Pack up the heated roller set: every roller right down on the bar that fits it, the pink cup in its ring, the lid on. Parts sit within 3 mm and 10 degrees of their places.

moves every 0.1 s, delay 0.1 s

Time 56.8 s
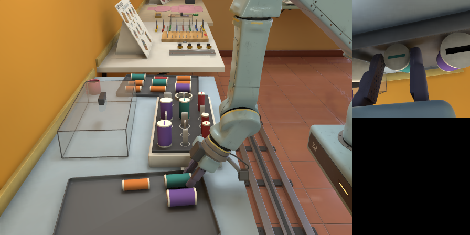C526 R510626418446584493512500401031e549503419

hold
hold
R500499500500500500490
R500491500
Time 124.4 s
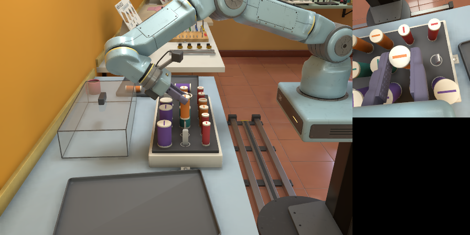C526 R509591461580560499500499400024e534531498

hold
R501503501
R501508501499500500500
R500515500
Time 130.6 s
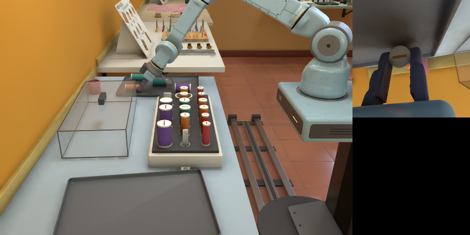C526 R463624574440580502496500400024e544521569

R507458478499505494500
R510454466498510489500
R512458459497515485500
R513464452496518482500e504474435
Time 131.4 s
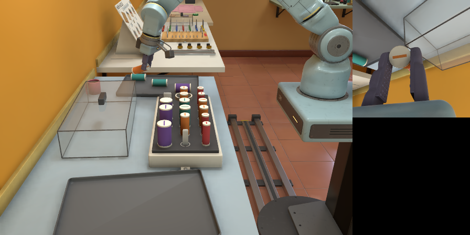C526 R474594542481598508456499410024e550498530

R517481443486522481500
R518483441484522482500
R519484440482522483500
R519486440481522485500
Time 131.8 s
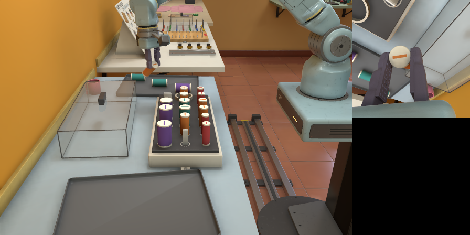C526 R482585518508599489429498430024e550498521

R519488439480522486500
R519491439479522487500
R519492440478522489500
R519495440477522492500
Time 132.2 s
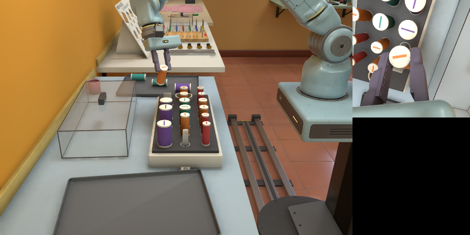C526 R491580492518588457409498458024e552496519

R519497441477521494500
R518501442479520496500
R518506443482518497500
R517515448487513498500
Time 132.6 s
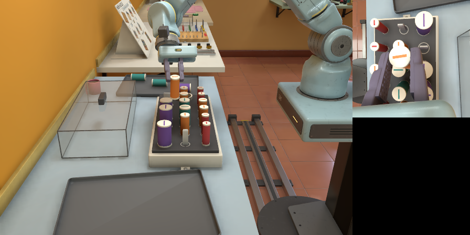C526 R500580466507569428401498488024e556493517

R515523456492508499500
R510525471496504500500
R505523487
R502514497499500500500
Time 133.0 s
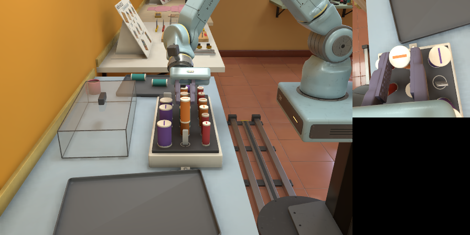C526 R505589451500561421400498499024e554495513

hold
R500500500
hold
R500501500
R500503500
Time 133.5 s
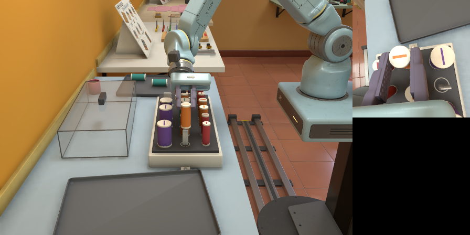C526 R505591450500560420400499499024e552497513

R500507500501501500500
R500514500
R500520499
R500522500
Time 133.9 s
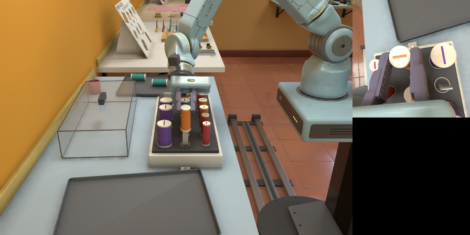C526 R505594450499561421400498500024e551499512

R500522500
R500517500
R500511500
R500505500
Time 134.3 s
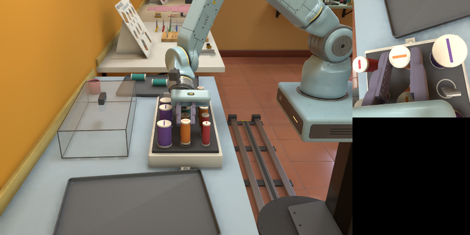C526 R505603450499561421400498500024e546505512

hold
R500501500
hold
R500501500500500500510
R500501500500500500505
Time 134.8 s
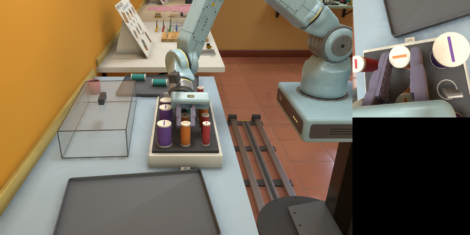C526 R505604450499561420400499500024e545506512

hold
hold
R500499500
R500492501
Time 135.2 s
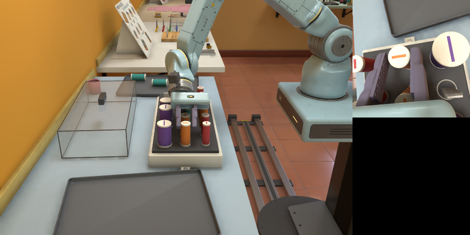C526 R505605450499561420400499500029e545506512

R498482504
R493475518501501500500
R488473535501503500510
R483478551502507500500
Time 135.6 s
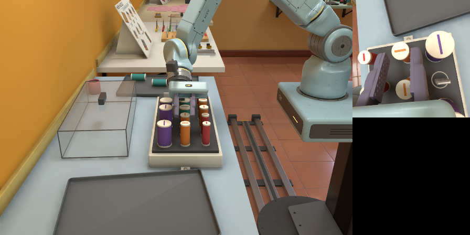C526 R503596456498561421400498501029e548501514

R481488560504512500500
R480494564505516499500
R480497565505519499500
R480500565506521498500
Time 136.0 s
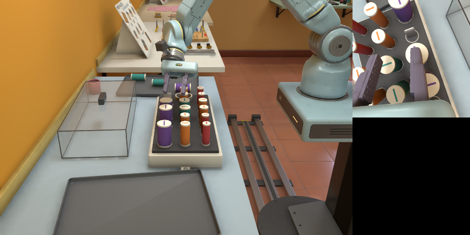C526 R494591481484566427402499520039e553495524

R480502566506521498500
R480504567506522497500
R480505567505522497500
R481506565505521496500
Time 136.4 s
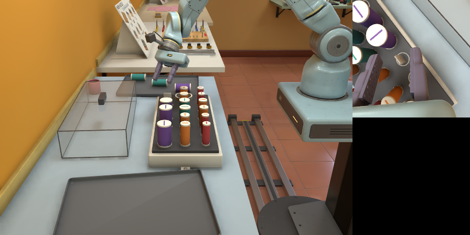C526 R485592510465573441414499551039e555493531

R481507565505522496500
R481508566505522495500
R481509566505522495500
R481510565504522495500
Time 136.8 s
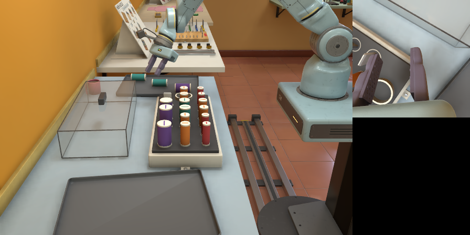C526 R476595539454579460435500576039e552496535

R482511565503522495500
R482512565503522494500
R482512565502522494500
R482513563502522494500
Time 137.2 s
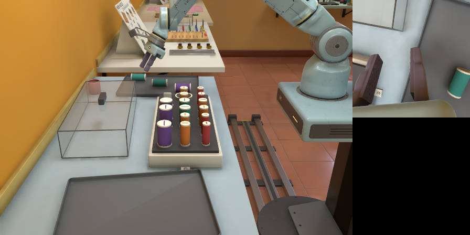C526 R468600568451585481464500593039e545505539

R482515563502522494500
R482517563501520494500
R482518562500517495500
R483520557500513497500
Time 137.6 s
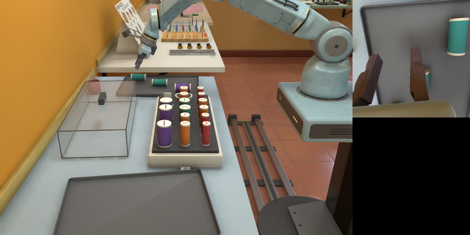C526 R459607596456590497494500600039e536522545

R484521549500508498500
R489520535500504499500
R494518520
R496511508
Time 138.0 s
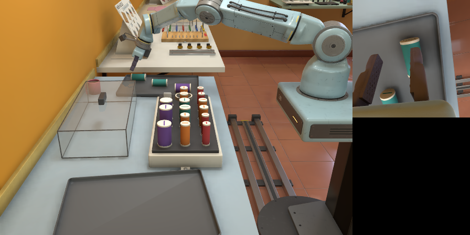C526 R453615615459591502506501600039e532544560

hold
hold
hold
R500506501
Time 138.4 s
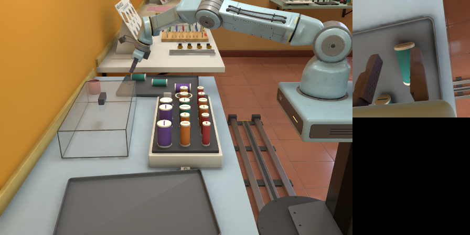C526 R453617616458591502505500600039e532548562

R500513502
R500517503
R500517502
R500514502
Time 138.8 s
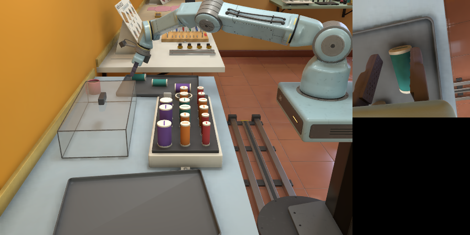C526 R453623617458591502505500600039e532551564

R499509501
R500505500
R500502499500500500485
hold
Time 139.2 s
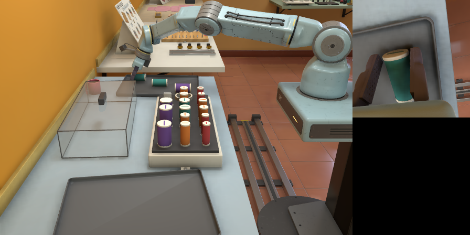C526 R453626617458591502505500600039e532555565

R500500499
hold
hold
hold
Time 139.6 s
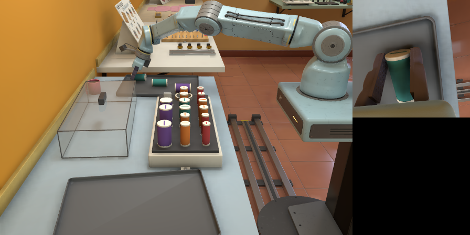C526 R453626617458591502505500600030e532554564

R500499500500500500490
R502493499
R507487497
R517482493
R527482489e503456479
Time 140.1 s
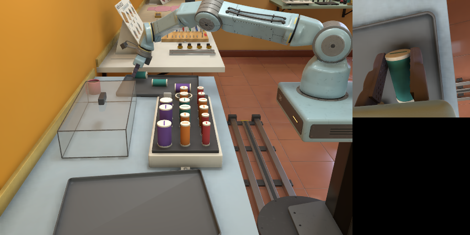C526 R455623616458591502505500600030e532550563

R536483484500500500500
R541487482
R546490480
R548494479
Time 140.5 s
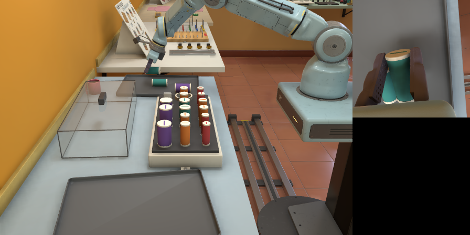C526 R471616609457590502505500600030e535529555

R549499478
R550503478
R545511481
R539520484
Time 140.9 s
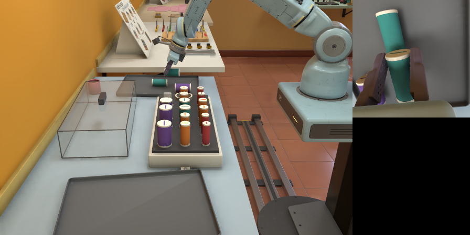C526 R493616600458591502505500600030e543512552

R526523490e501502506
R512520496e495508504
R503515498
R500509500
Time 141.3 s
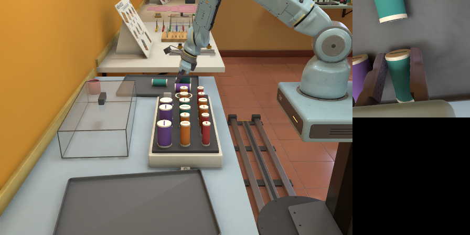C526 R502625596458591502505500600030e545511555

R500503500
R500501500500500500510
R500501500500500500507
hold
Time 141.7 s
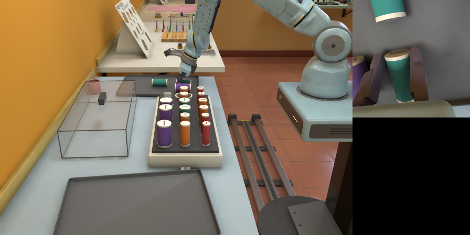C526 R502626596458591502505500600039e544512555

hold
hold
R500500501500500496500
R500500502499500491500
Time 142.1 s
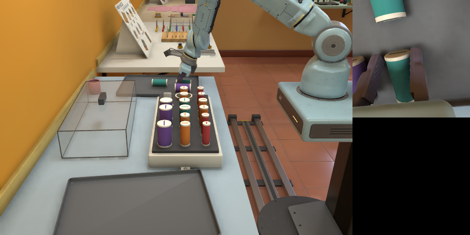C526 R502626596459591502505501600037e544512555

R500500501499500486500e485513477
R501501501499500481500e476524463
R500500499499500479500e473533460
R501500500499500476500
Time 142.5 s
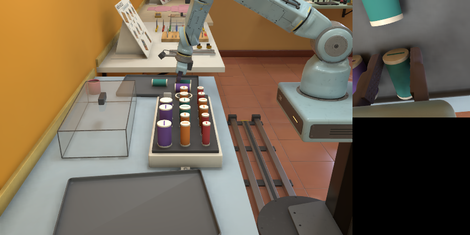C526 R502627597481598500505501600037e538518546

R501500500498500474500
R501501500499500472500
R502500500499500471500
R502500500498500471500
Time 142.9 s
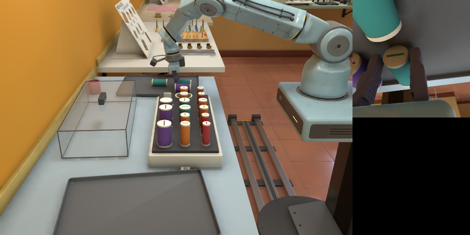C526 R503626597520598499505500600037e530534537

R502500501498501472500
R501501500499500477500
R501500500499500483500
R502500500499500490500
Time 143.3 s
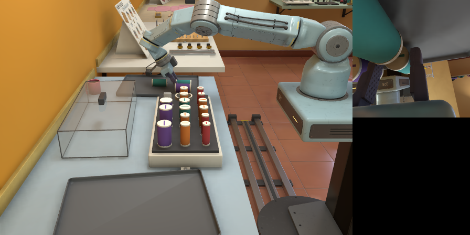C526 R503626597555583498505499600037e526550543

R501500500499500496500
R500500499
hold
hold
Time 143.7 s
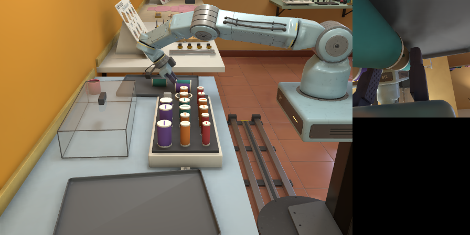C526 R503626597560580497505500600037e526555545

hold
R500500500500502500500
R500500499500503500487
hold
hold
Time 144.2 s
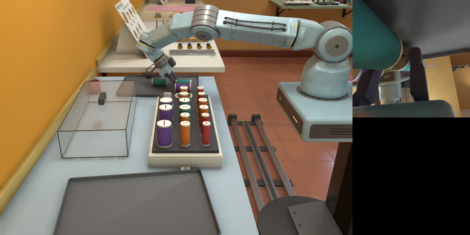C526 R503626597560580495508500600034e526555546

hold
hold
hold
R500499500500500500490
R500491499
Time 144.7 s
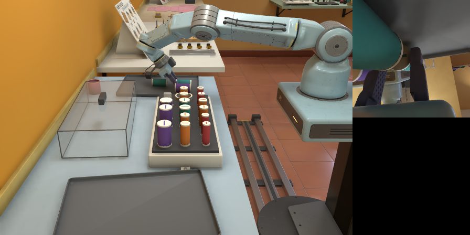C526 R503626597560580495508500600030e526555546

R500482495
R498471482500497503500
R496464469500493506500
R494463458500488511500
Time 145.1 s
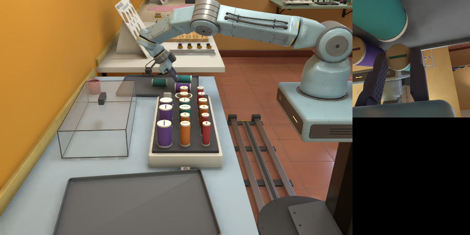C526 R503619594559581496506500600030e526548541

R493467453500483515500e517441445
R493471450498479519500e525440447
R492474448496478521500e531442453
R492477448495477521500
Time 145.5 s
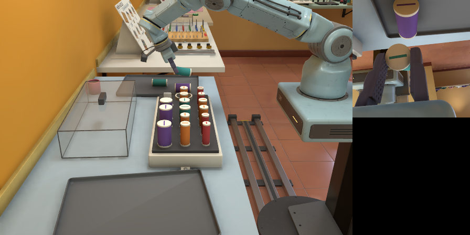C526 R501604574539592507482501598030e534523519

R492478447493477520500
R492479445490477520500
R491480444489476519500
R492482443487476518500
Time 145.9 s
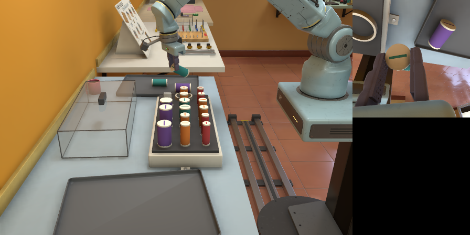C526 R498595550506600504449500586030e550501507

R492484442485477517500
R493484443484477516500
R493485442483477514500
R493487441481476512500
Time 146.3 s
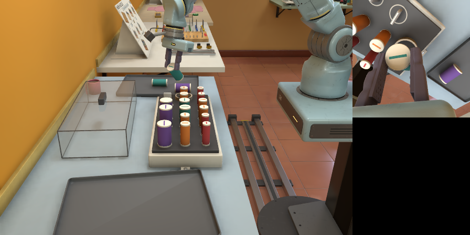C526 R495588524483597480422499562030e563488511

R493489440479476511500
R493491440478477509500
R494493439478477507500
R494497438479478505500
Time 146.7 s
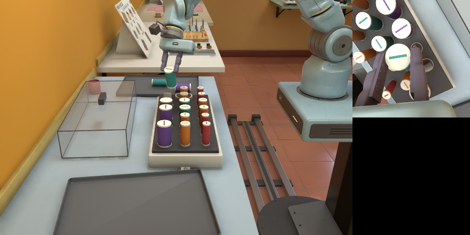C526 R493582498481582446405499532030e563487518

R494501438481480503500
R495511444485485501500
R496519452490490500500
R497522470
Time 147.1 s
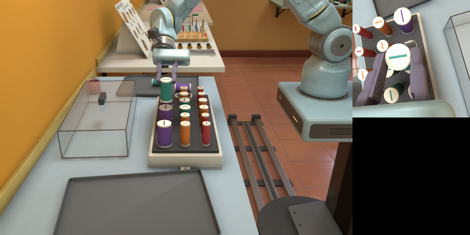C526 R491583472497564423400499503030e553496518

R498521488498499500500
R500513499
hold
hold
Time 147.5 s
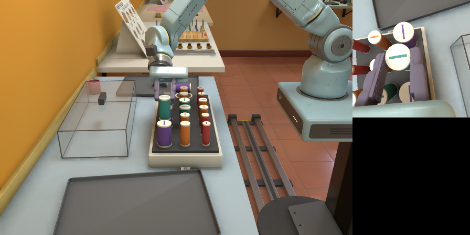C526 R490591463500560420400499499030e547503516

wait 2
R500500500
R500501500
R500503500500501499500
R500509500
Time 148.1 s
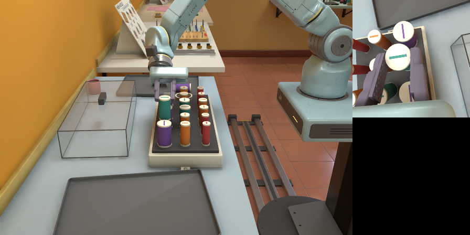C526 R491591464500560420400499499030e547503516

R500516500
R500521500
R500522500
R500519500
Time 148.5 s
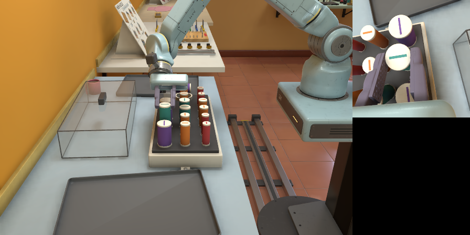C526 R491597464500560420400500500030e544506516

R500514501
R500507501
R500502500
hold
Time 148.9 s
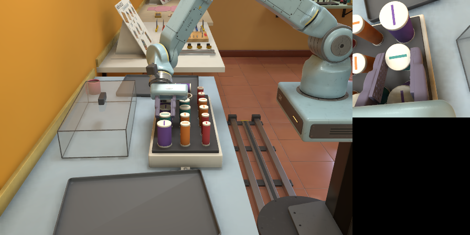C526 R491604464500560420400500500030e541510516

hold
R500501500500500500510
R500501500500500500505
hold
hold
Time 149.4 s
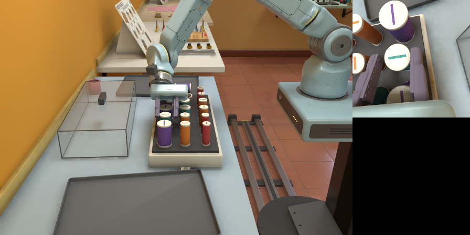C526 R491604464500560420400500500037e541510516

R500495500
R499487501
R500481512502502500500
R501479531504504500500
